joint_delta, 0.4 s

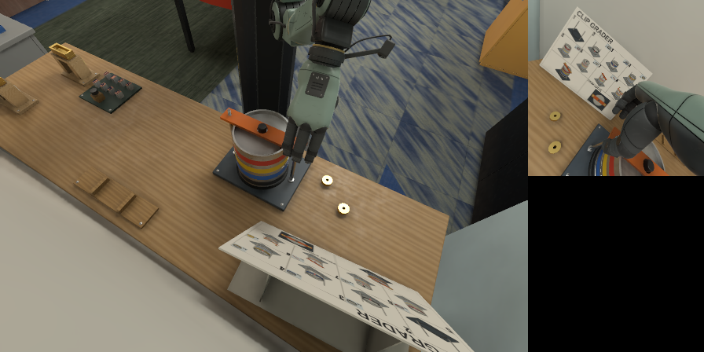R joints 2 7 122 -19 -96 25, 567 -69 222, 0 0 -100, 82 -58 0, 58, tips 19 17 149, 27 94 150, 5 94 150, -16 95 145. Torso joints 756. Base. Camera 868 -249 656, -48 12 -87, 23 97 0

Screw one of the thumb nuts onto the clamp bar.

R441476405494613552501t500499500i500500500m500500500 B500500500
